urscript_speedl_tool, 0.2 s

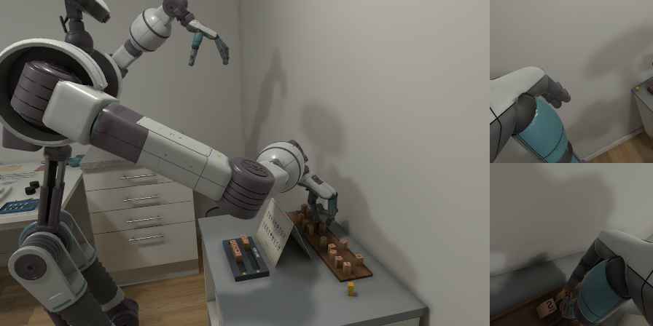R 250 564 1130, 3 100 -3, 77 -4 -63, 9, tips 21 38 153, 23 78 155, 9 55 93. L -152 36 1559, 0 100 0, -97 0 -22, 119, tips 21 14 152, 30 -130 154, 6 -130 154. Base. Camera 619, -1 30 95, 100 3 0

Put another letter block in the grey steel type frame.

speedl(in_tool([0.003, -0.002, 0.034, 0.00, 0.00, 0.00]), a=5) # right
rq_move(250) # right
set_thumb([-0.002, 0.016, 0.002]) # right
set_index([0.005, -0.031, 0.000]) # right
set_middle([0.000, 0.000, 0.000]) # right
speedl(in_tool([0.000, 0.000, 0.000, 0.00, 0.00, 0.00]), a=5) # left
rq_move(0) # left
set_thumb([0.000, 0.000, 0.000]) # left
set_index([0.000, 0.000, 0.000]) # left
set_middle([0.000, 0.000, 0.000]) # left
set_base([0.000, 0.000, 0.00])
